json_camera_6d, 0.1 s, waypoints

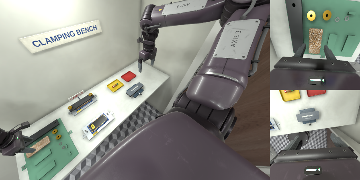R 78 -161 620, 0 63 78, 74 -52 42, 110. L -593 313 512, 0 63 78, 71 55 -44, 65. Base. Camera 661, 0 -63 -78
{"right": {"position": [0.078, -0.161, 0.620], "rotation": [-0.670, -0.579, 0.465, 0.742, -0.521, 0.422], "gripper": 0.110}, "left": {"position": [-0.593, 0.313, 0.512], "rotation": [0.702, -0.554, 0.449, 0.713, 0.549, -0.436], "gripper": 0.065}, "base": [0.000, 0.000, 0.000]}

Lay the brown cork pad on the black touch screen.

{"right": {"position": [0.078, -0.161, 0.620], "rotation": [-0.670, -0.579, 0.464, 0.742, -0.521, 0.421], "gripper": 0.110}, "left": {"position": [-0.594, 0.330, 0.533], "rotation": [0.703, -0.553, 0.447, 0.711, 0.547, -0.442], "gripper": 0.065}, "base": [0.000, 0.000, 0.000]}
